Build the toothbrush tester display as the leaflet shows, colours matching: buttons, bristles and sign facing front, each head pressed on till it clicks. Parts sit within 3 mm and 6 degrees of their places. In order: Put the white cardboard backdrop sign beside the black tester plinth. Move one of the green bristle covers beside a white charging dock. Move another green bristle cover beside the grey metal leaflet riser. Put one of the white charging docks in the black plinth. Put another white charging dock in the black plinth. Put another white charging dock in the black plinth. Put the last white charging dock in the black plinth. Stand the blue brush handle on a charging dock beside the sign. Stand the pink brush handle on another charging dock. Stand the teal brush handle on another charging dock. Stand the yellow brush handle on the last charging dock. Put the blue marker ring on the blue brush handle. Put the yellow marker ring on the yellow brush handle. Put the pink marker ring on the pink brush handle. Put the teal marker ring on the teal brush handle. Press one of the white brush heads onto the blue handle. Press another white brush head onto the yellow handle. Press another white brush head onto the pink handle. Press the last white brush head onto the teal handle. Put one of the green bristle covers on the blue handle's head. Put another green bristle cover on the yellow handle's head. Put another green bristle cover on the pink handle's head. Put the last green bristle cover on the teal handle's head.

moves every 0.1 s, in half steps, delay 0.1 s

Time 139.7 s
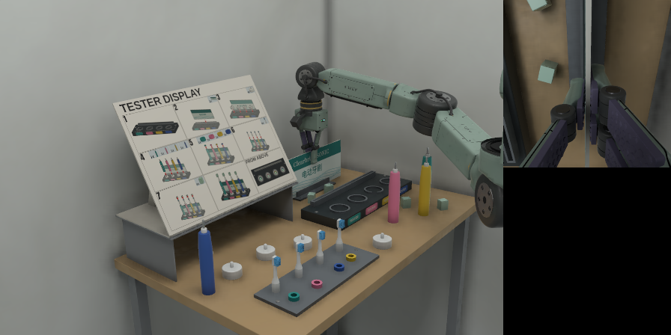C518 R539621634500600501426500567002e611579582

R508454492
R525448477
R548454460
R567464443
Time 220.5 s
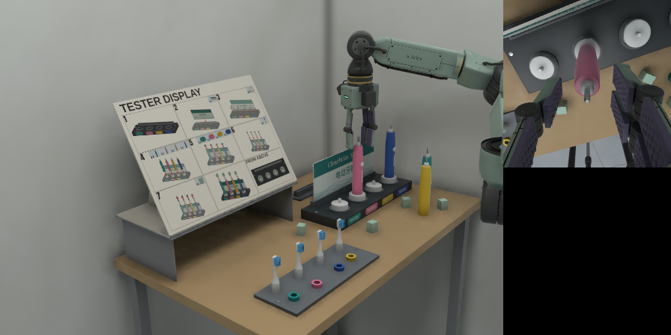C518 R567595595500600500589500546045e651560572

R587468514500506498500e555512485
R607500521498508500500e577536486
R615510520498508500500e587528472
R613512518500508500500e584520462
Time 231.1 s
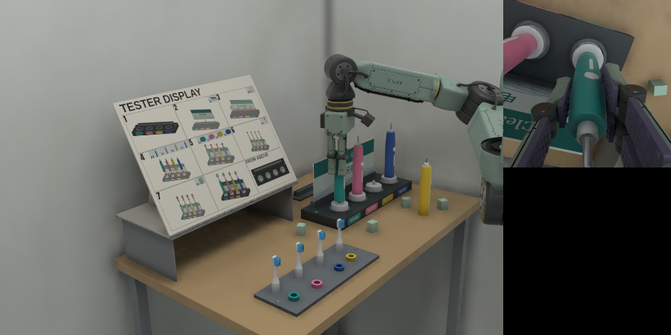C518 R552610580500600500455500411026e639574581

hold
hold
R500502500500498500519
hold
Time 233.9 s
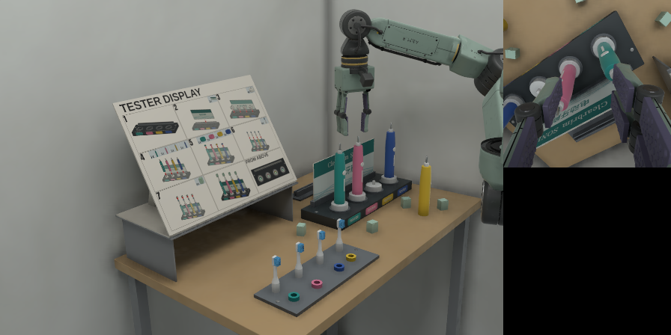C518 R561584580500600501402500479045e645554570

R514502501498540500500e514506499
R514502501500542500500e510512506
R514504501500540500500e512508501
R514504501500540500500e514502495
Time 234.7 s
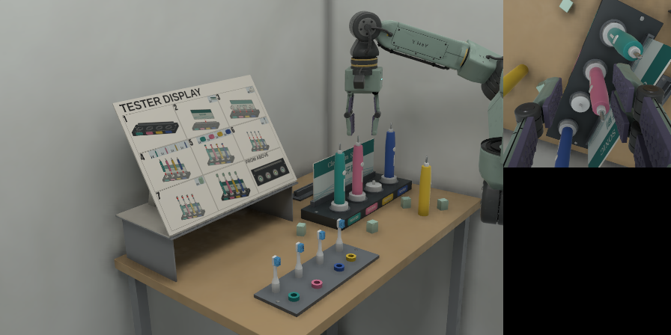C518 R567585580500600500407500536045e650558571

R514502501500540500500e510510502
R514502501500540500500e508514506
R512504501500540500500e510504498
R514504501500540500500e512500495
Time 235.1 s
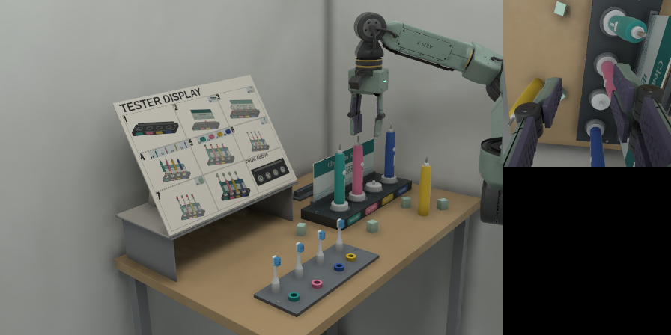C518 R570586581500600500421500561045e652559570

R514504499500540500500e512502495
R514504501500540500500e512506499
R514502501500540500500e512504497
R514502501498540500500e512506499
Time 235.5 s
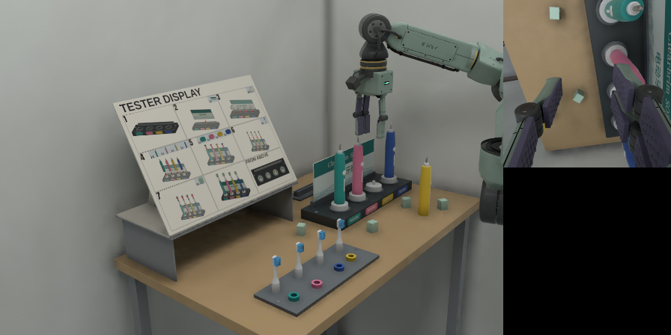C518 R572587581500600500441500581045e655559569

R514502501498540500500e510510502
R514504501500540500500e510508500
R514504501500542500500e510508500
R514504501500540500500e512502495
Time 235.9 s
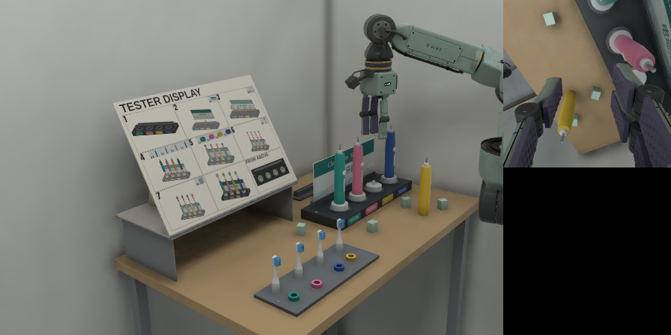C518 R575587581500600500467500594045e658561569

R514502501500540500500e510506498
R514504501500540498500e512502495
R514504501500540500500e510508500
R514504501500542500500e512502495
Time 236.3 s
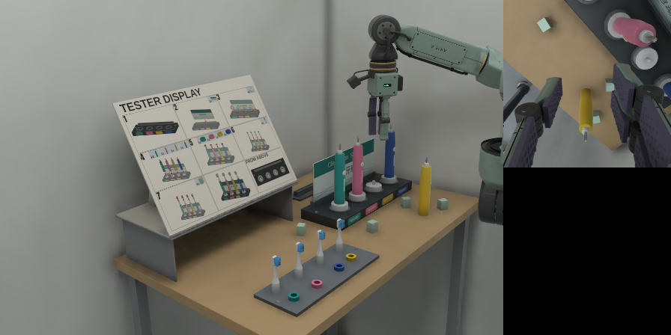C518 R578588581500600500496500600045e660562568

R514502501500540500500e512506497
R512502499500540500500e512502495
R510502500500530500500
R506502500500516500500
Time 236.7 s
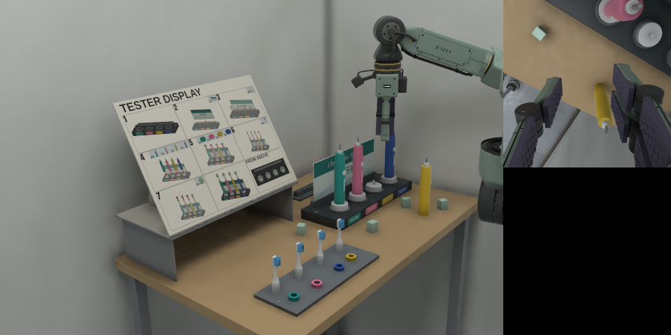C518 R581589581500600500524500597045e663563568

hold
hold
hold
R506500502500516500500e502502500
R510502502500532500500
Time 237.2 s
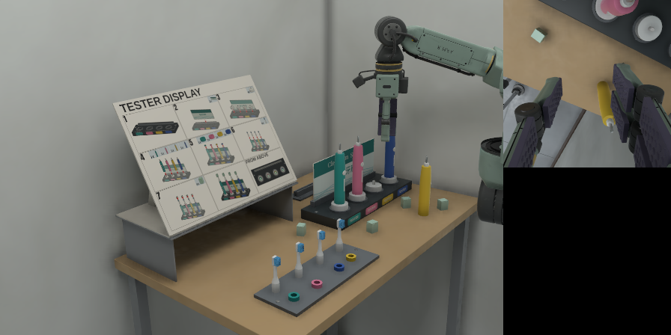C518 R581589581500600500528500596045e664562567

R514504501500540500500e512508497
R514504501500540500500e510506498
R514504501500540500500e510508498
R514502501500542500500e512502493
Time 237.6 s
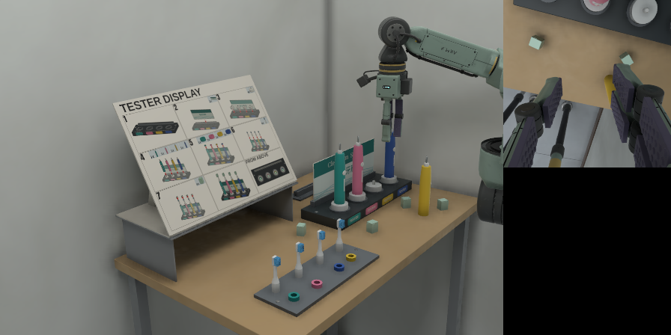C518 R584589582500600500551500586045e666563566

R514502499500540500500e510504496
R514502501498540500500e512502495
R514504501498540500500e514498491
R514504501500540500500e512502493
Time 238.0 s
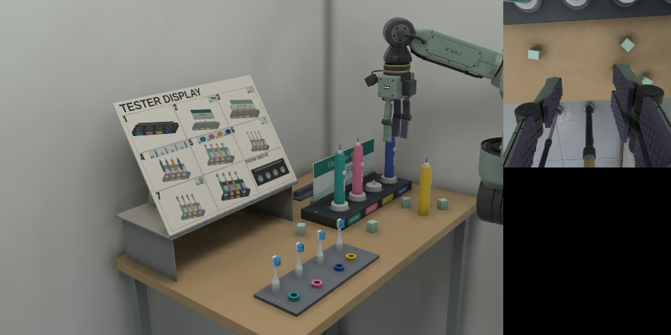C518 R587590582500600500574500567045e668564565

R514504501500540498500e512500491
R512502501500540500500e511498489
R514502501500540500500e512500491
R514502499500540500500e512502493
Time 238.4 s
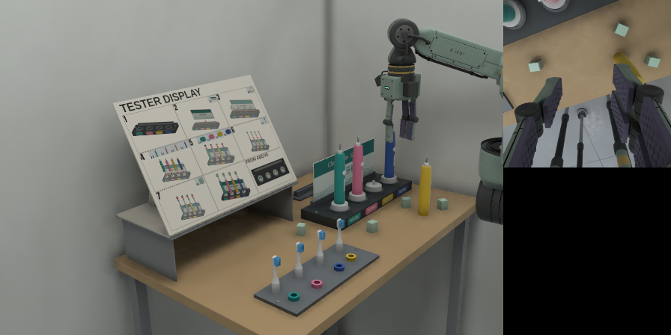C518 R590590582500600500590500543045e671564563

R514504501500540500500e510504496
R514504501500540500500e512500491
R514504501500540500500e512502491
R514504501500540500500e512500491
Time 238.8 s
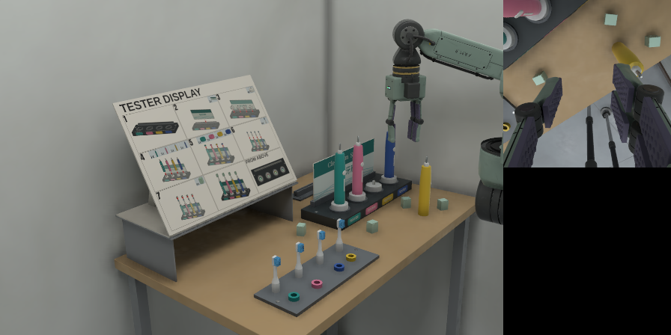C518 R592591582500600500599500516045e674564562

R512504501500540500500e511496489
R514502501500540500500e510500492
R514502501500540500500e510500492
R514504501500540500500e511498489
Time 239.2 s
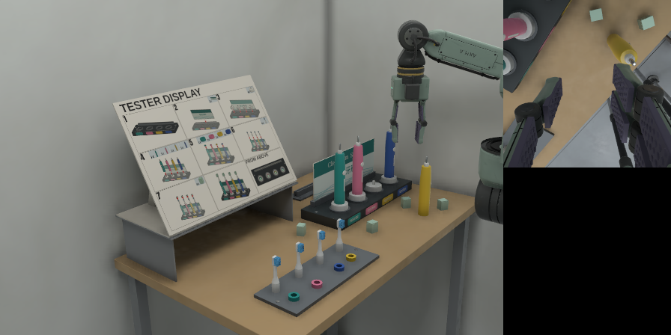C518 R595592582500600500599500487045e676564560

R514504501500540500500e512500491
R514504499500540500500e511500489
R514502501500540500500e509500490
R514502501500540500500e509498490
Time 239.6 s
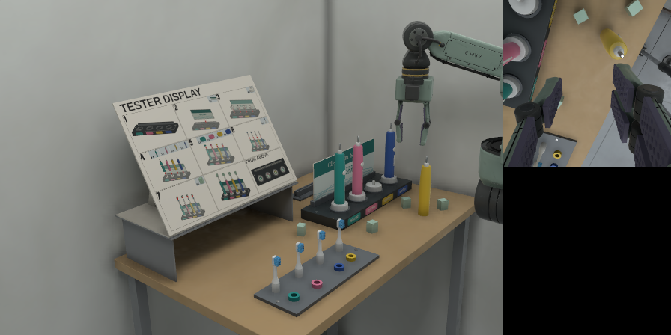C518 R598593583499600500591501459045e679564557

R514502501498540500500e510504494
R514504501498540500500e510504494
R514504501500540500500e511498487
R514504501500540500500e510500492
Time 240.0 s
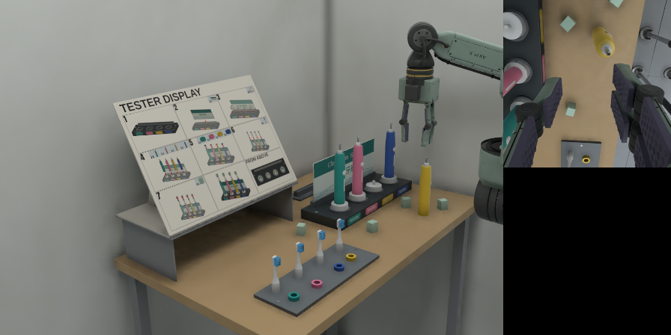C518 R601593583499600500576500435045e681565556

R514502499500540498500e510500492
R514504501500542500500e509498488
R514504501500540500500e509500490
R514504501500540500500e510502492
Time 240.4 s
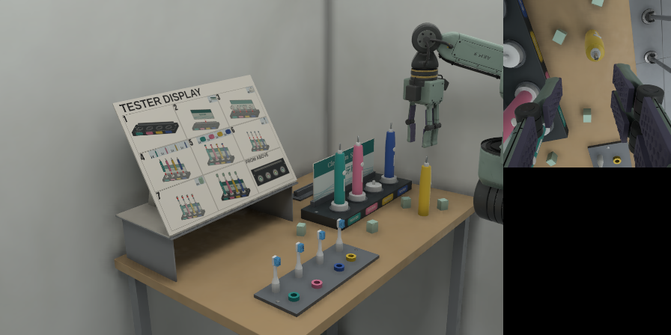C518 R604594583500600500553500416045e683564553

R514504501500540500500e508506496
R514506501500540500500e509500490
R512510501500538500500
R512514499500534500500
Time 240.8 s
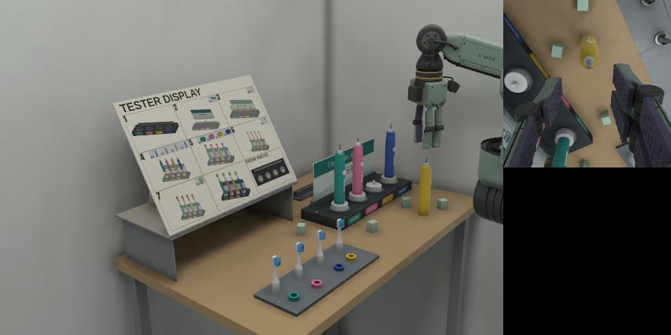C518 R607595583500600500527500404045e685565551

R508518500500526500500
R506518500500516500500
R502514502500508500500
hold
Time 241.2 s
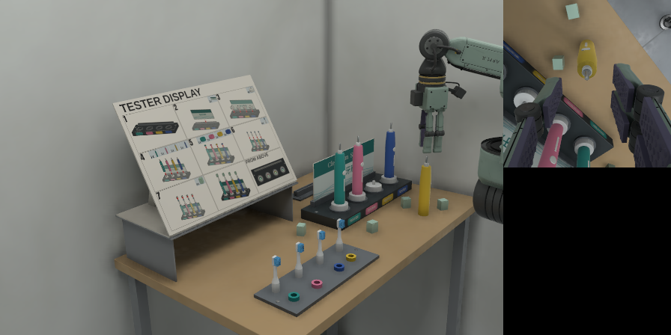C518 R608598583500600500509500400045e687564548

R500500500
R500498500500500500500
hold
R500500500
R500500500500496500500
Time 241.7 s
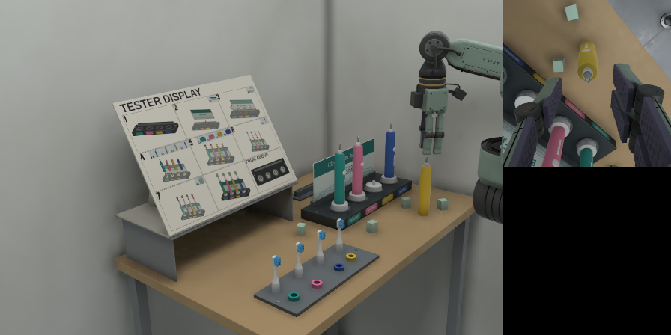C518 R609599583500600500507500400045e688564548

R500500500500488500500
R500500500500478500500
R500500500500468500500
R500500500500462500500e498496498
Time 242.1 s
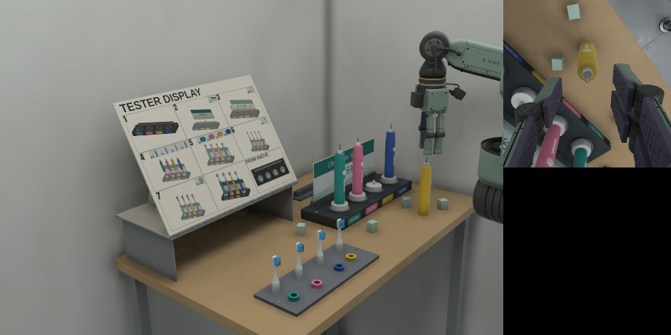C518 R609599583500600500515500401045e688565549

R498500500500460500500
R500500500500460500500
R500500500500460500500
R500500500500460500500
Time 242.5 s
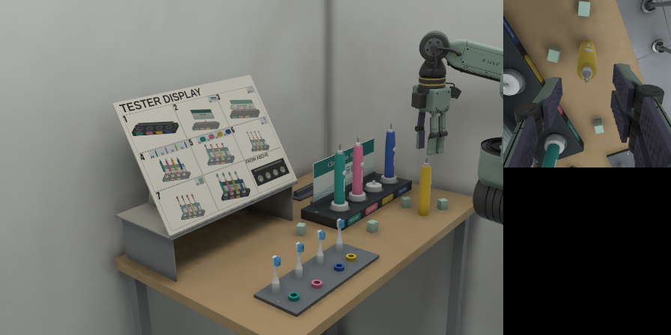C518 R609599583500600500542500409045e688567550

R498500500500460500500e498510508
R498500500500460500500e500488494
R500500500500460500500
R500498500500460500500e500502502
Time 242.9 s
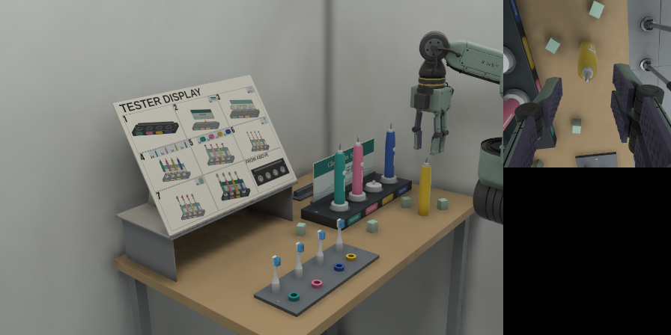C518 R608599583500600500566500425045e687568551

R500500500500460500500e500494496
R500500500500462500500e500486490
R500500498500460500500
R500500500500460500500
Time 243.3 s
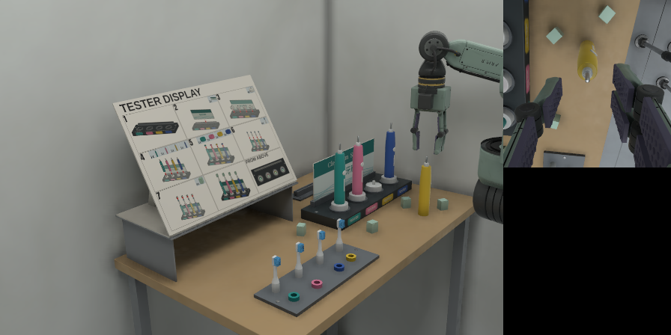C518 R608599583500600500586500449045e687567550

R498500502500460500500e498496500
R498500500500460500500e500486492
R500500500500460500500
R500518500500468500500
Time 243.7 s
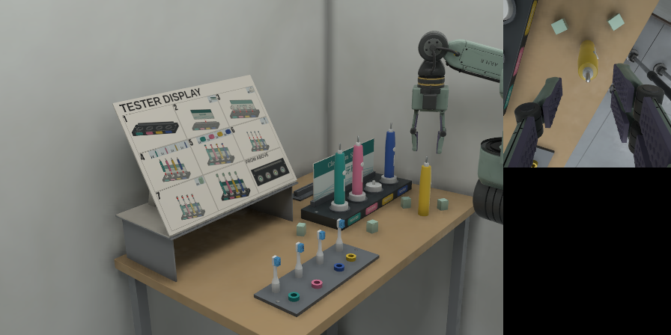C518 R608599583500600500596500473045e687567550

R500548502500482500500
R500572500500492500500e514524497
R500580498e517506483
R500566498e513502485
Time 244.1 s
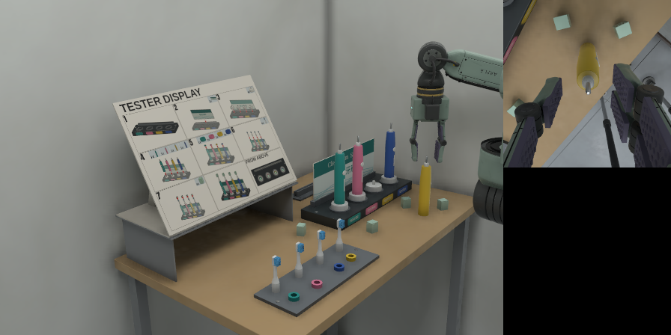C518 R608607584500600499599500488045e689572552

R500548500
R500530500
hold
hold
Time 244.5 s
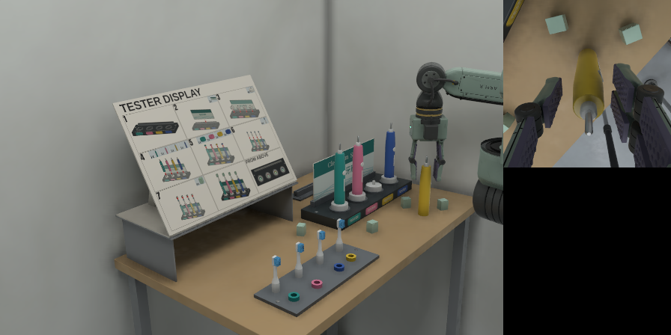C518 R608618583500600499599500489045e690573550

hold
hold
R500500502500500500460
R500500500500500500460
R500500500500500500460
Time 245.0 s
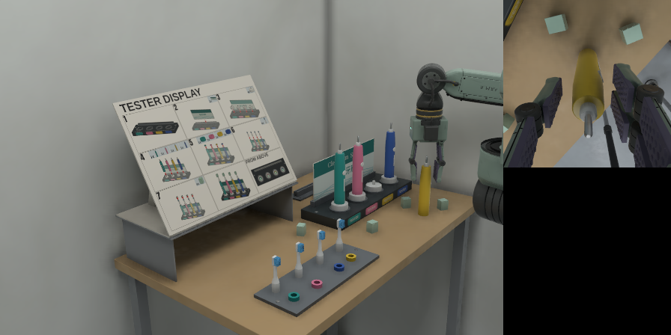C518 R608618583500600500599500488045e691573550

R500500500500500500460
hold
hold
hold
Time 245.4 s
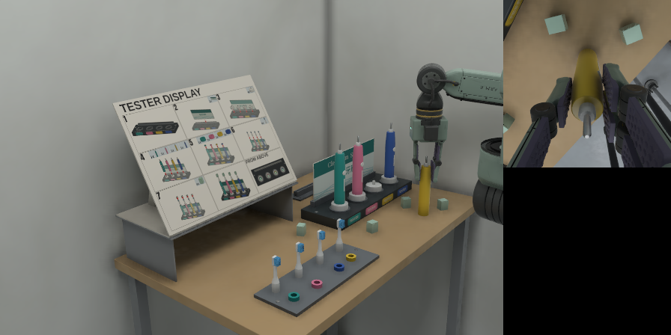C518 R608618583500600500599500488027e691573550

hold
R500496500
R498476502500502500500
R494454506500506500500
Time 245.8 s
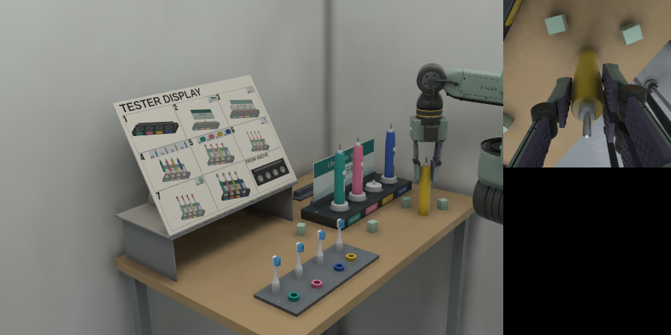C518 R608618583500600500599500488026e690573550

R483440517500518500500
R471442527500528500500
R462452536500536500500e457472530
R462470538502538500500e458496540
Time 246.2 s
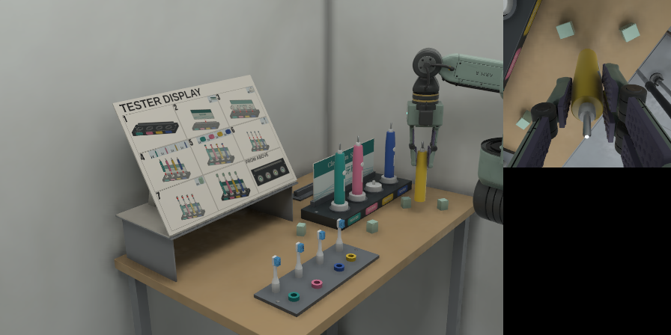C518 R605607587500600499597500477026e686566551

R464482538502538500500e460508542
R462486538500538500500e460500536
R462486536500538500500e458500534
R464488536502536500500e458504534
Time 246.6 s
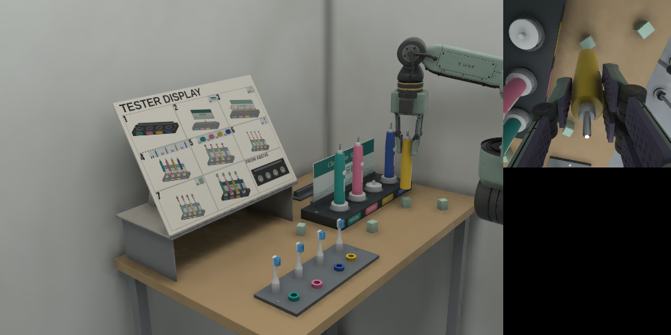C518 R597602595500600499588500452026e677565560

R462488536502538500500e459500528
R462488538500538500500e457488522
R462488538500538500500e457492522
R464490536502536500500e459494520
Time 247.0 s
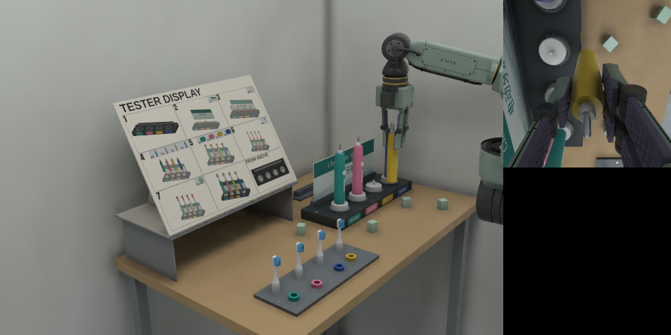C518 R590600602500600499572499430026e668565566

R466496534502534500500
R469502530502530500500
R477510523502522500500
R487514515502514502500
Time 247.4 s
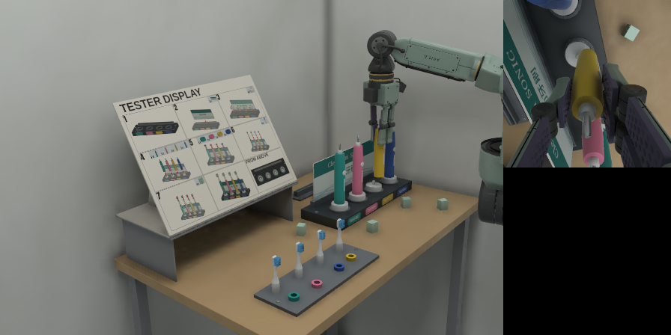C518 R583599609500600499553499415026e660563569

R494512506500508502500
hold
hold
hold
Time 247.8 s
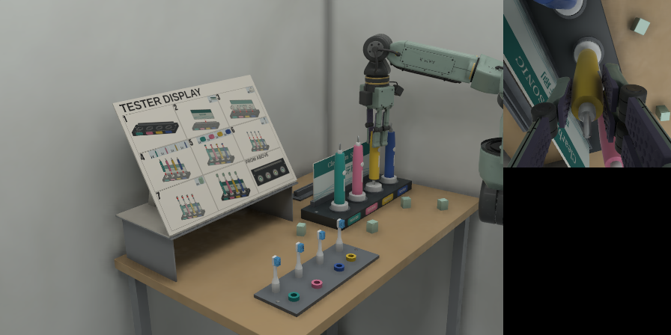C518 R581601611500600500546500411026e658563570

R500508500500498500500
R500516500
R500524500
R500522500
R500516500
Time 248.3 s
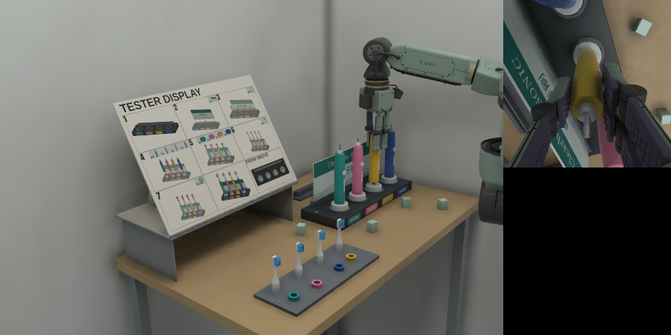C518 R581604611500600500547500412026e659565571

hold
hold
R500500500500500500513
hold
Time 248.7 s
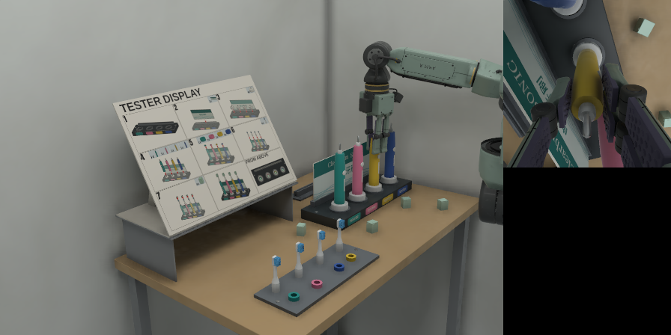C518 R581606611500600500547500412026e659565571

hold
hold
hold
hold
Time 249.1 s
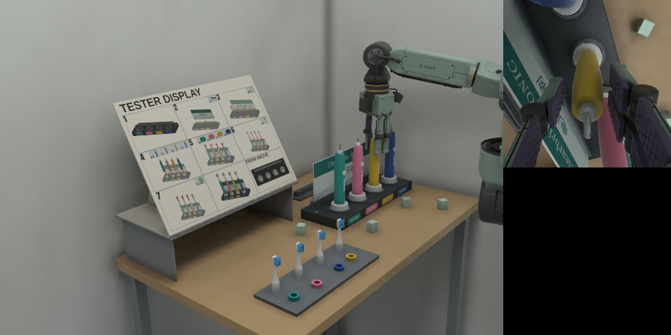C518 R581606611500600500547500412040e659565571

R500498500
R500480500
R500454500
R500424500e480472495
R498408494500498500500e476474497
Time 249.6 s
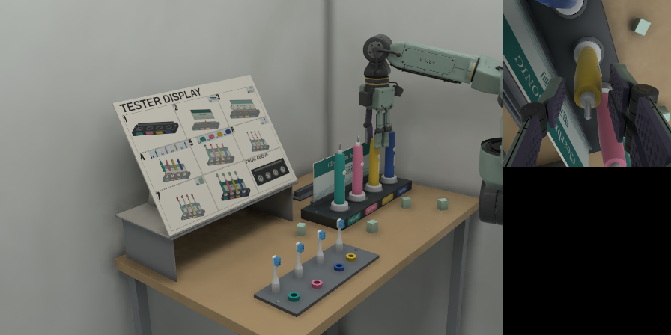C518 R581600611500600500547500412040e658563570

R494420464500490500500e484486501
R489452430500482498500e500496498
R485492405500476498500
R485522393500474500500
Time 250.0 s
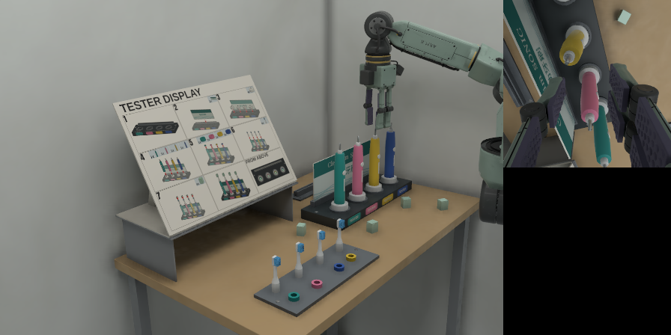C518 R579586602500600500555500416040e656560570

R485538391500472500500
R485542391498472500500
R483542389498472500500
R483542389498472500500e498518510
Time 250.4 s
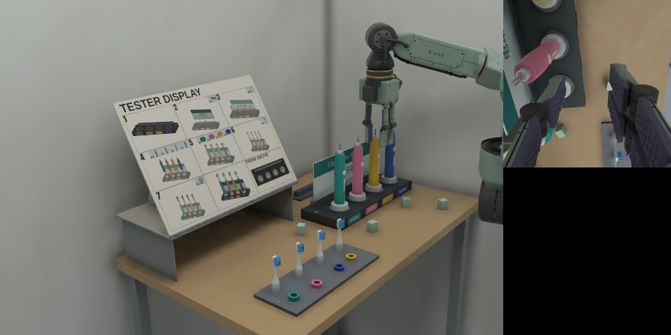C518 R576594580500600501570501428040e660562568

R483542389498470500500
R483542389496470500500
R482542387496472500500
R482542387498472500500
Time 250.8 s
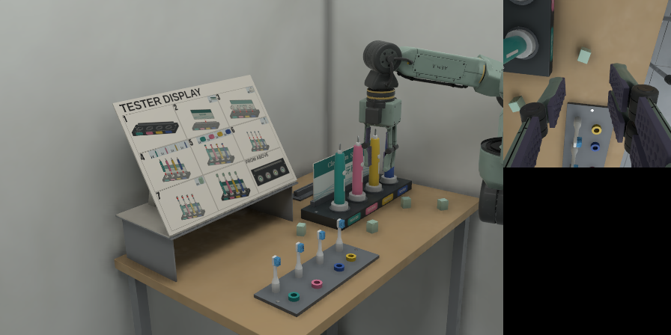C518 R572602557500600501583501444040e659564570

R482542387498470500500
R482542387498470500500e445494517
R482542387498472500500e433492517
R480544387498472500500e411502524
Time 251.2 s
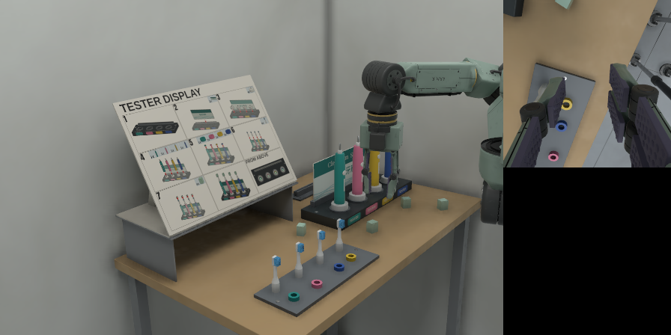C518 R568610535500600501592501462040e651562573

R477544391498470500500e391512527
R467546396496466500500e373510518
R446550415496464500500e357526515
R427550440498466500500e360534509
